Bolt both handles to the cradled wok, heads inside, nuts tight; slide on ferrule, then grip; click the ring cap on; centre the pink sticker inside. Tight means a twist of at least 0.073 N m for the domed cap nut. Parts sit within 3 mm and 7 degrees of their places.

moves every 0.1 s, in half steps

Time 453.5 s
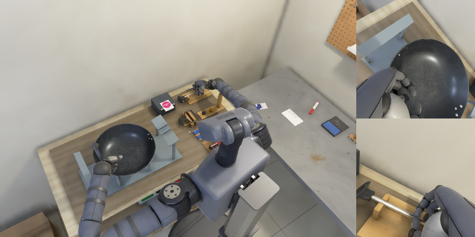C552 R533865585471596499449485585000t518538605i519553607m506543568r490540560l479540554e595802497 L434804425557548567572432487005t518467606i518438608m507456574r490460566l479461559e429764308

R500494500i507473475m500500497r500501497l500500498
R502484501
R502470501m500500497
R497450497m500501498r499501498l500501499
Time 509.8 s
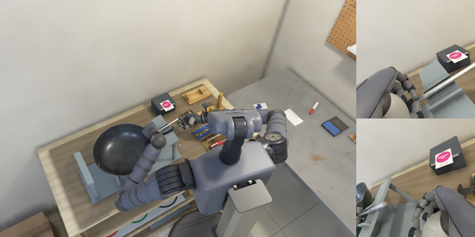C552 R505838494425533443450528582000t518541606i519553608m506543574r490540565l479539559e629798480 L473828477508594534554525420000t518464607i519447608m506456565r490458557l477454600e442827380

Rr500500497
Rm500500497r500500497l500500498
Ri500498499m500500497r500501498l500501498
R504500502r500501499
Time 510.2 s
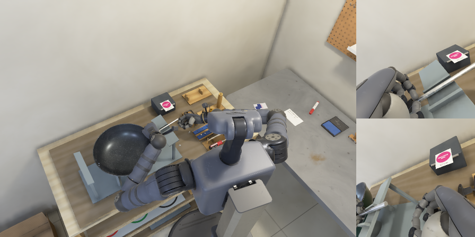C552 R505838494425533443450528582000t517541606i519552608m506544570r490541562l479540556e629798480 L473829477508594534554525420000t518464607i519447608m506456565r490458557l477454600e442827380

R521498512t500498499i499502499m501500500l501500500
R542496523502502496500t500493501i499508500m500500502r500500502l500500502
R567498532508508486500t500489501i498512500m500500505r500499503l500500503
R576500530518510475500m500499503r500499503l500500502
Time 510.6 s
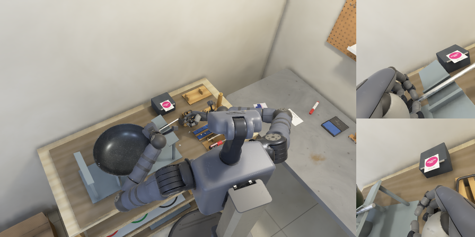C552 R516838499425541448456528585005t517533607i518562608m506543573r490540564l478540558e635795479 L473829477508594534554525420000t518464607i519447608m506456565r490458557l477454600e442827380

R568502524520512470500t500495500i499505500m500500502r500500502l500500502
R556506517518514469500m500500501r500500502e534482487
R553508515519514467500r500500501l500499501
R562512519523516460500
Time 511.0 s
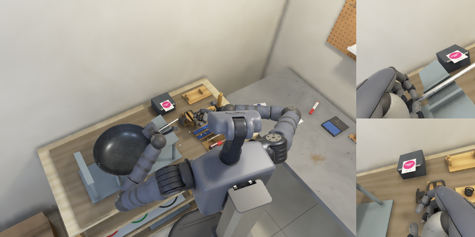C552 R529841504434565463471523593009t517530607i517565608m506543574r490540566l478539559e643788477 L473829477508594534554525420000t518464607i519447608m506456565r490458557l477454600e442827380

R573512524524520452500
R577514524524522447500
R577514524522522446500
R576516526521522444500
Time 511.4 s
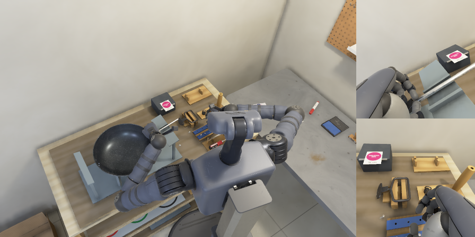C552 R547845510460591486495513599009t517530607i517565608m506543574r490540566l478539559e646786475 L473829477508594534554525420000t518464607i519447608m506456565r490458557l477454600e442827380

R576518526519522443500
R571522523514520445500e473492521
R563528522510518449500
R544542515507512466500
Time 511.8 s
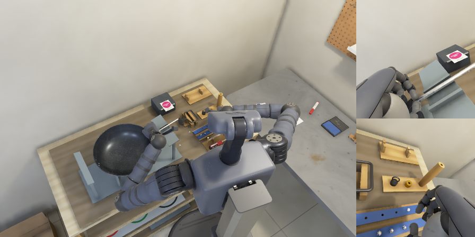C552 R563850516495600499512501599009t517530607i517565608m506543574r490540566l478539559e642785479 L472829477508594534554525420000t518464607i519447608m506456565r490458557l477454600e442827380

R519554506504506482500
R506552501
R501540498
R499522497
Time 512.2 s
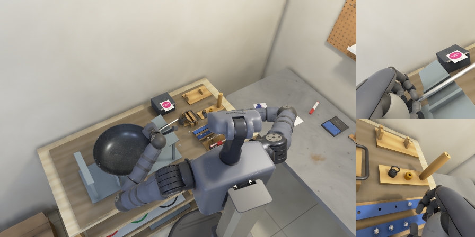C552 R565860516500600500514500599009t517530607i517565608m506543574r490540566l478539559e639790479 L473829477508594534554525420000t518464607i519447608m506456565r490458557l477454600e442827380

hold
hold
hold
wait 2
R500510500500504500500
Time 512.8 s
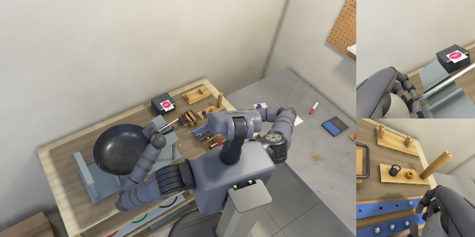C552 R565860516500600500514500599009t517530607i517565608m506543574r490540566l478539559e639790479 L473829477508594534554525420000t518464607i519447608m506456565r490458557l477454600e442827380

R500520500500510500500
R500528500500514500500e485512504
R503530499498512499500
R501524498498508499500
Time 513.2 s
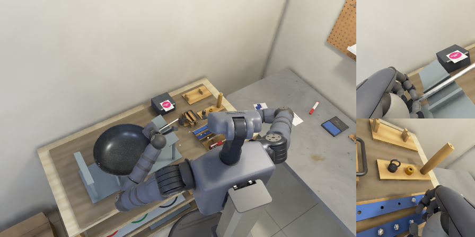C552 R565866516500600500522500598009t517530607i517565608m506543574r490540566l478539559e636793479 L473829477508594534554525420000t518464607i519447608m506456565r490458557l477454600e442827380

R500518500
R500512500
R500508500
hold
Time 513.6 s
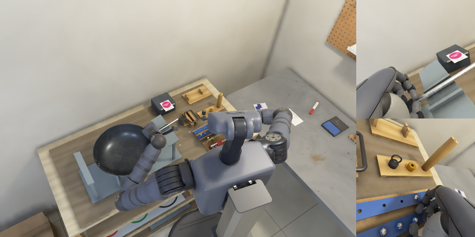C552 R565869516500600499524501597009t517530607i518564608m506543574r490540566l478539559e635794479 L473829477508594534554525420000t518464607i519447608m506456565r490458557l477454600e442827380

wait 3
R501500498
Rt500499499
R501502498
hold
hold
Rt500500501
hold
hold
Rt500505500i500495501
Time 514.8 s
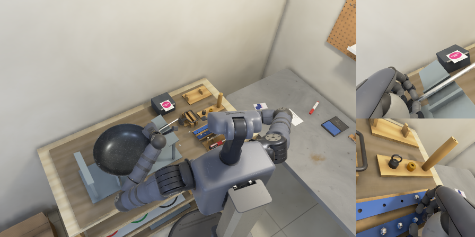C552 R565869516500600499523500597009t517529607i518565607m506543574r490540566l478539559e635794479 L472829477508594534554525420000t518464607i519447608m506456565r490458557l477454600e442827380

hold
hold
Rt500502500i501495500
Ri501495500
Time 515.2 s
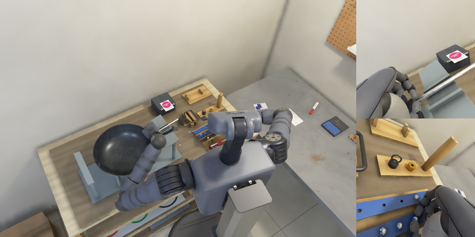C552 R565869516500600499524500597001t517534607i518558608m506543574r490540566l478539559e635794479 L473829477508594534554525420000t518464607i519447608m506456565r490458557l477454600e442827380

Rt500502500i501495500
Rt500503500i500495501
Rt500501500i500498501
Rt500500499i500499499m500500499r500500499l501500499
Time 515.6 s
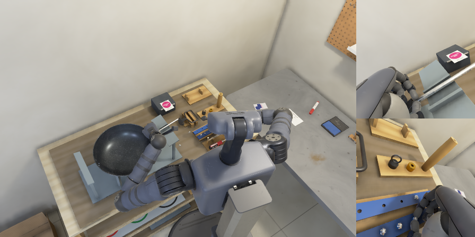C552 R565868516500600500524500597000t517535607i519555608m506543574r490540566l478539559e635794479 L473829477508594534554525420000t518464607i519447608m506456565r490458557l477454600e442827380

Rt500501498i500499498m500500497r500500497l501501498
Rt501503498i501497498l501500497
Rm500500497r500500497
Ri500497500m500500497r500500497l500500498
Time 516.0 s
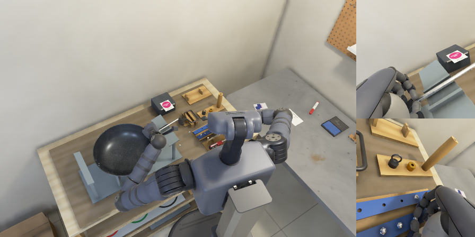C552 R565869516500600499524500597000t518535606i519555607m506543571r490540563l479539557e635794479 L473829477508594534554525420000t518464607i519447608m506456565r490458557l477454600e442827380

Rt500503499m500500497l500501498
Rr500501498
R500500500m500501498
R500496500
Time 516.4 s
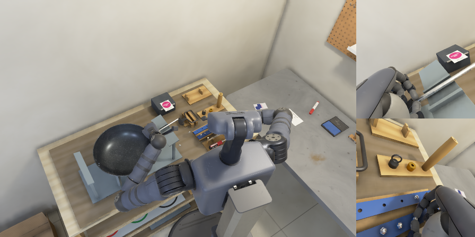C552 R565869516500600499523501597000t517535606i519554608m507544568r490541560l479540555e635794479 L473829477508594534554525420000t518464607i519447608m506456565r490458557l477454600e442827380

R500494500
R500490500
R500492500t500502499m500500501
hold
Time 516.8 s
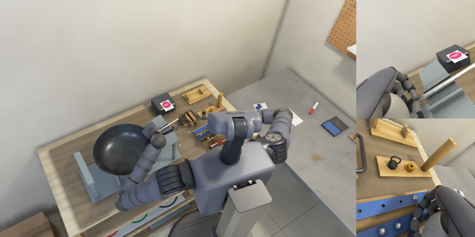C552 R565867516500600499523501597000t517535606i519554608m507544568r490541560l479540555e635794479 L473829477508594534554525420000t518464607i519447608m506456565r490458557l477454600e442827380

hold
hold
hold
R500476500
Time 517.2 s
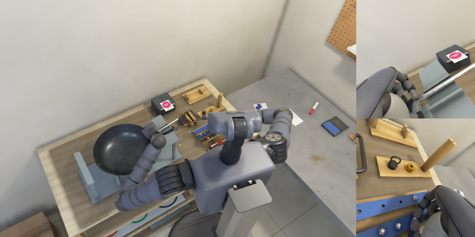C552 R565867516500600499523501597000t517535606i519554608m507544568r490541560l479540555e635794479 L473829477508594534554525420000t518464607i519447608m506456565r490458557l477454600e442827380

R496454498501498503500
R484446493500494511500
R469450486497490521500e518476499
R452460480495486531500
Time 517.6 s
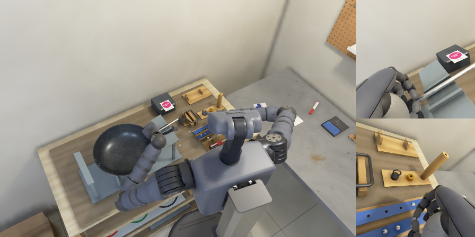C552 R560856514489599498518504598000t517535606i519554608m507544568r490541560l479540555e639790479 L473829477508594534554525420000t518464607i519447608m506456565r490458557l477454600e442827380

R442474478494484537500
R438480477494482539500
R437480478493480541500
R438480477491480540500
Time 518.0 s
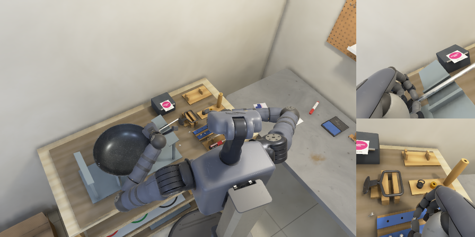C552 R545851509462592489502512599000t517535606i519554608m507544568r490541560l479540555e642790477 L473829477508594534554525420000t518464607i519447608m506456565r490458557l477454600e442827380

R438482477489482539500e507502494
R437482478486482540500
R436482478486482540500
R436484478485480537500
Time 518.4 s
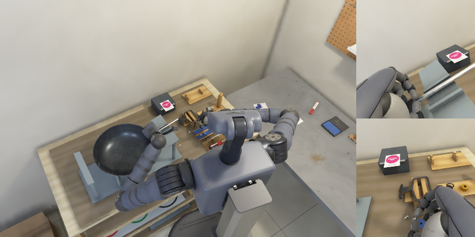C552 R530846503440576474483520597000t517535606i519554608m507544568r490541560l479540555e642792476 L473829477508594534554525420000t518464607i519447608m506456565r490458557l477454600e442827380

R436484478484480536500
R435484479482482536500
R435484479482482536500e469498519
R441484480481482533500
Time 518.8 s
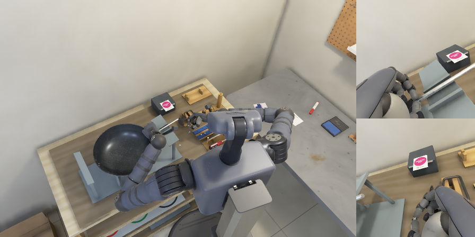C552 R516842497428553455463525590000t517535606i519554608m507544568r490541560l479540555e637793479 L473829477508594534554525420000t518464607i519447608m506456565r490458557l477454600e442827380

R445486480482484529500e457470533
R451488487485488524500e459486523
R462490492488492517500e476540494
R473494492492494514500e491564476
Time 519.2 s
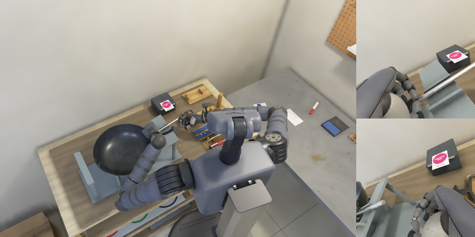C552 R506839494425536445452528583000t517535606i519554608m507544568r490541560l479540555e629793482 L472829477509594534554525420000t518464607i519447608m506456565r490458557l477454600e442827380

R488496492493496510500e495542482
hold
hold
hold
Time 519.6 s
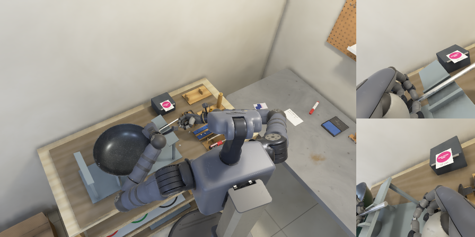C552 R505838494425532443450528582000t517535606i519554608m507544568r490541560l479540555e629798480 L472829477509594534554525420000t518464607i519447608m506456565r490458557l477454600e442827380

Re498490505
Re495472515
Re492460523
Re491462520
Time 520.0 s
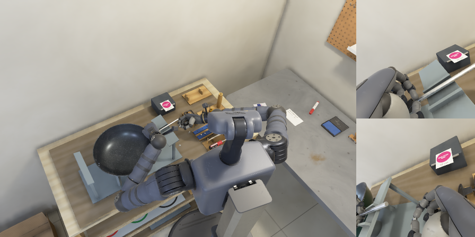C552 R505838494424532443450528582000t517535606i519554608m507544568r490541560l479540555e628793483 L473829477508594534554525420000t518464607i519447608m506456565r490458557l477454600e442827380

Re491468516
R500500500e492476512
Re493480510
hold
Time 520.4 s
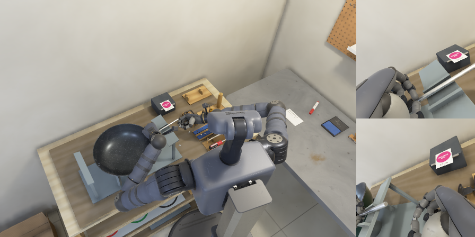C552 R505838494424533443450528582000t517535606i519554608m507544568r490541560l479540555e626788485 L473829477508594534554525420000t518464607i519447608m506456565r490458557l477454600e442827380

Re495484506
hold
R496500498
R483506488498498505500
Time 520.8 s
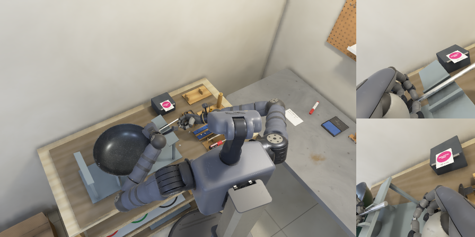C552 R504838493424532443450528582000t517535606i519554608m507544568r490541560l479540555e625786486 L473829477508594534554525420000t518464607i519447608m506456565r490458557l477454600e442827380

R464510477492498514500
R442514463486500522500
R428514456483500528500e455620449
R428512456482500531500e449622433
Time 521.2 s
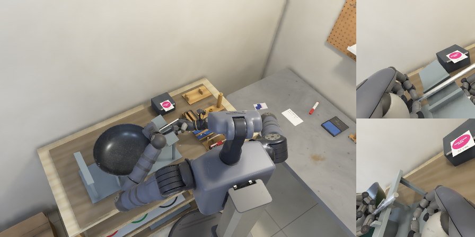C552 R491841485421513439444527578000t517535606i519554608m507544568r490541560l479540555e619805479 L473829477508594534554525420000t518464607i519447608m506456565r490458557l477454600e442827380

R436506462481502533500e447614423
R442502467483502532500e443604417
R446502474485504533500e435590411
R448500483490506533500
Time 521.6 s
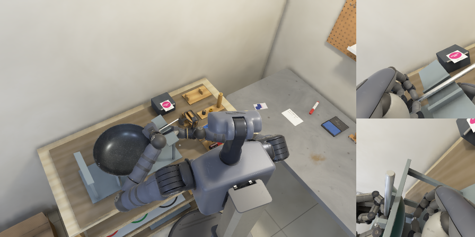C552 R478840479421486441439522576000t517535606i519554608m507544568r490541560l479540555e606827462 L473829477508594534554525420000t518464607i519447608m506456565r490458557l477454600e442827380

R451498491495508535500
R453498497497510536500
R458500496495510535500
R464498497497508527500
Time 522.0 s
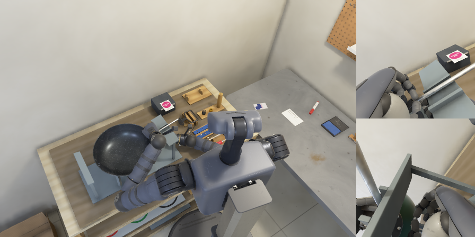C552 R469839478424463447440509580000t517535606i519554608m507544568r490541560l479540555e587837444 L472829477508594534554525420000t518464607i519447608m506456565r490458557l477454600e442827380

R473498497498506519500e445496480
R487498499498502510500e473496497
R497500501498500504500
R500500500
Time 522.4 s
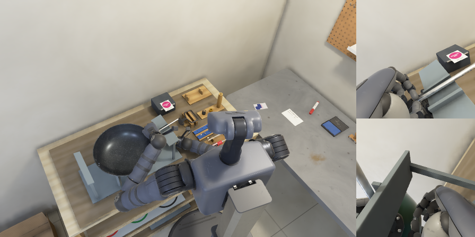C552 R466839478426458448441506580000t517535606i519554608m507544568r490541560l479540555e579836442 L473829477508594534554525420000t518464607i519447608m506456565r490458557l477454600e442827380

hold
hold
hold
R502500501
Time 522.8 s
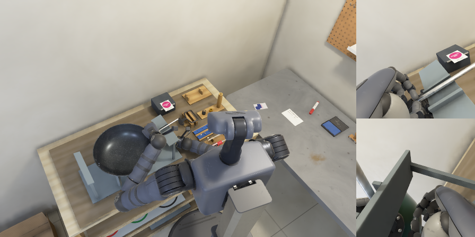C552 R466839478426458448441506580000t517535606i519554608m507544568r490541560l479540555e579836442 L472829477509594534554525420000t518464607i519447608m506456565r490458557l477454600e442827380

hold
Ll498492504
hold
Ll499493504
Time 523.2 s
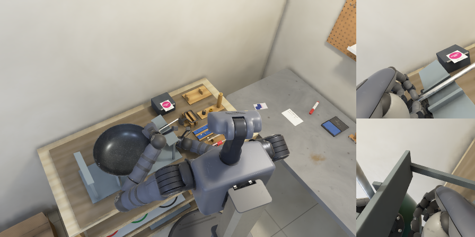C552 R466839478426458448441506580000t517535606i519554608m507544568r490541560l479540555e579836442 L472829477508594534554525420000t518464607i519447608m506456565r490458557l475447603e442827380

Ll499497503
Ll499497502
Ll499497502
hold
hold
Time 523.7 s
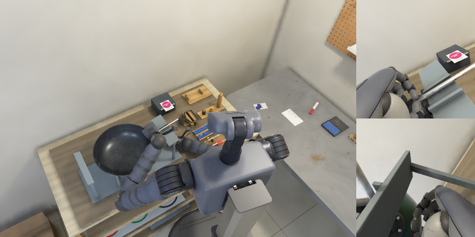C552 R466839478426458448441506580000t517535606i519554608m507544568r490541560l479540555e579836442 L472829477508594534554525420000t518464607i519447608m506456565r490458557l474444606e442827380

Ll499497502
L500500500
hold
Ll499496502
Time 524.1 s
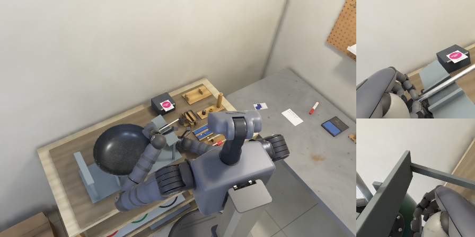C552 R466839478426458448441506580000t517535606i519554608m507544568r490541560l479540555e579836442 L473828477508594534554525420000t518464607i519447608m506456565r490458557l473443608e442827380

Ll499495502
Ll498494502
hold
hold
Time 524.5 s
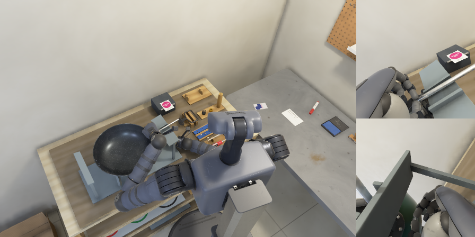C552 R466839478426458448441506580000t517535606i519554608m507544568r490541560l479540555e579836442 L473828477508594534555525420000t518464606i519446608m506456565r490458557l472441609e442827380

hold
Ll502506499
Ll503509498
Ll503509497
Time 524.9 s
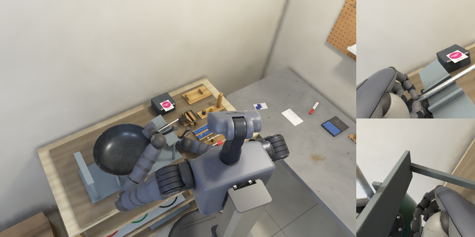C552 R466839478425458448441506580000t517535606i519554608m507544568r490541560l479540555e579836442 L472829477508594534554524420000t518464607i519446608m506456565r490458557l473445608e442827380

Ll502503499
Ll500499500
Ll500498501
hold
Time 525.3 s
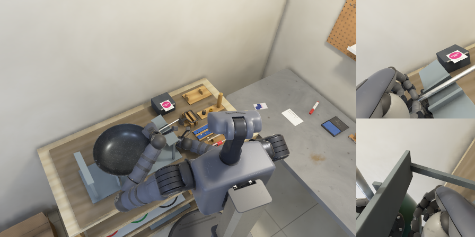C552 R466839478426458448441506580000t517535606i519554608m507544568r490541560l479540555e579836442 L472829477509594534554525420000t518464607i519446608m506456565r490458557l474447608e442827380

hold
hold
hold
hold
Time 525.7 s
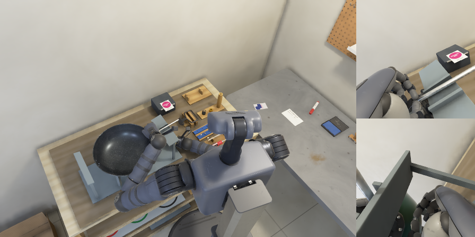C552 R466839478426458448441506580000t517535606i519554608m507544568r490541560l479540555e579836442 L472829477509594534554525420000t518464607i519446608m506456565r490458557l474446608e442827380

R497488501e505498509
R496474500502500501500e512496517
R496470500e511496518
R494472499e509496515
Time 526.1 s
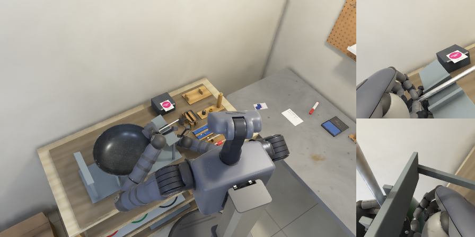C552 R466834478426458448441505580000t517535606i519554608m507544568r490541560l479540555e581836444 L472829477509594534554525420000t518464607i519446608m506456565r490458557l474446608e442827380

R495482498e504496511
R494490493e499496506
R495494496e498498504
R497498497
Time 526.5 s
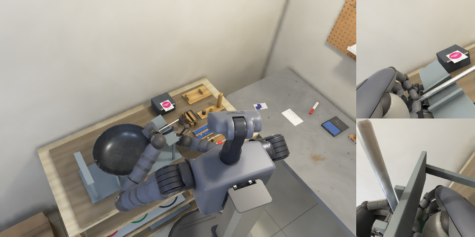C552 R464832477426458448441505580000t517535606i519554608m507544568r490541560l479540555e582835446 L472829477509594534554525420000t518464607i519446608m506456565r490458557l474446608e442827380

R497498497
R497498497
R496498498
R498498499
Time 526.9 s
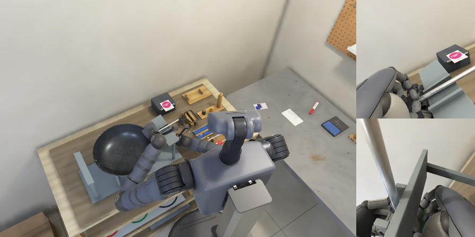C552 R464831477426458448441505580000t517535606i519554608m507544568r490541560l479540555e581835446 L472829477508594534554525420000t518464607i519446608m506456565r490458557l474446608e442827380

hold
R500498500
hold
R499500497
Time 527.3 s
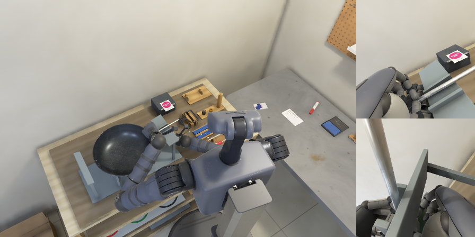C552 R464831477426458448441505580000t517535606i519554608m507544568r490541560l479540555e581835446 L472829477508594534554525420000t518464607i519446608m506456565r490458557l474446608e442827380

R499498497
hold
hold
R498498499
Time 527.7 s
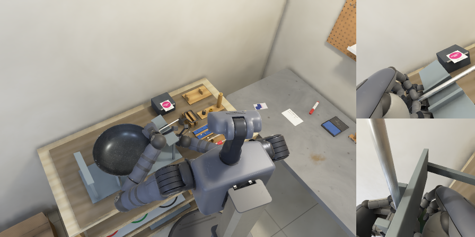C552 R463831476426458448441505580000t517535606i519554608m507544568r490541560l479540555e581835445 L472829477508594534554525420000t518464607i519446608m506456565r490458557l474446608e442827380

hold
hold
hold
R499498497
hold
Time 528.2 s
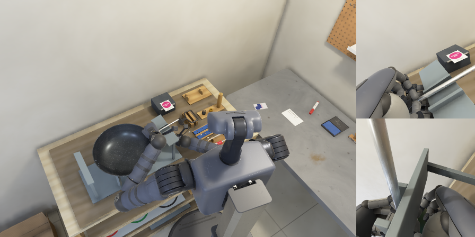C552 R463831476426458448441505580000t516535606i519554608m507544568r490541560l479540555e581835445 L472829477509594534554525420000t518464607i519446608m506456565r490458557l474446608e442827380

hold
Lt500498499i500503499
Lt500499500i500501500
Lt500501500i500499500
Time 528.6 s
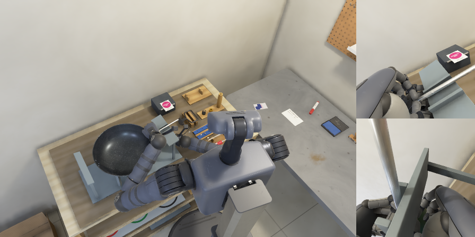C552 R463831476426458448441505580000t516536605i519554608m507544568r490541560l479540555e581835445 L472829477509594534554525420000t518464607i519446609m506456565r490458557l474446608e442827380

Lt500502500i500498500
Lt500504500i500496500
Lt500505501i500495500
Lt500504500i499493499m500501504r500501504l507517481
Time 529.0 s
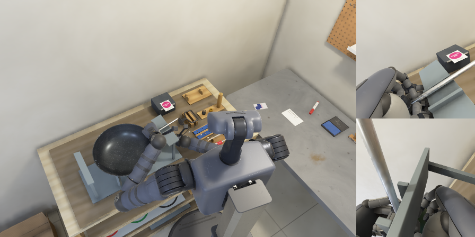C552 R463831476426458448441505580000t516536606i519554608m507544568r490541560l479540555e581835445 L472829477509594534554525420004t518468607i519442609m506456565r490458557l474446608e442827380

Lt500501499m500500506r500502506l507519468
Lt500500499m500500506r500502506l504511461
Lm500500505r500501505l499501474
Lr500500502l499497487
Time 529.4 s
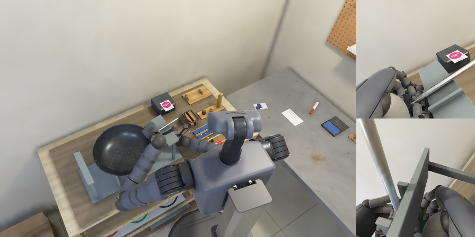C552 R463831476426458448441505580000t517536606i519554608m507544568r490541560l479540555e581835445 L472829477509594534554525420007t518469606i518437608m506456572r490460564l480463567e442827380

Lr500500502l500499496
Lm500500501l500499496
Lm500500501l500499496
hold
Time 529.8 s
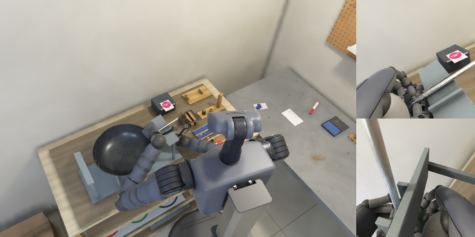C552 R463831476426458448441505580000t517536606i519554608m507544568r490541560l479540555e581835445 L472829477509594534554525420007t518469606i518437608m506457574r490460566l479462561e442827380

R500498500
L499494497
L500488496
L497478492
